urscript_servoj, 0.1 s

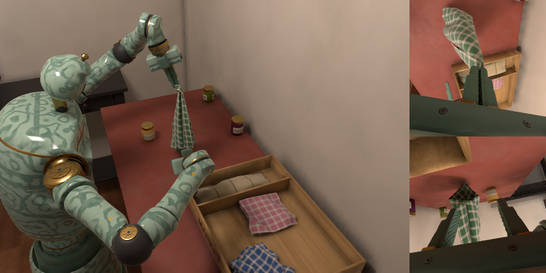R joints 114 70 -93 114 -61 68 103, 473 -176 145, -1 81 -59, -100 -1 0, 60. L joints 131 11 -65 79 150 -139 17, 514 7 348, 29 -18 -94, 89 -31 33, 2. Torso joints 196. Base. Camera 239 -1020 906, 28 75 -60, 93 -35 -1
servoj([1.9809, 1.2177, -1.6294, 1.9919, -1.0606, 1.1860, 1.8033]) # right
rq_move(117) # right
servoj([2.2894, 0.1871, -1.1287, 1.3738, 2.6261, -2.4229, 0.2995]) # left
rq_move(251) # left
set_torso([0.196])
set_base([0.000, 0.000, 0.0000])

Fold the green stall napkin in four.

servoj([2.2836, 0.1874, -1.1223, 1.3734, 2.6296, -2.4310, 0.1569]) # left
rq_move(253) # left
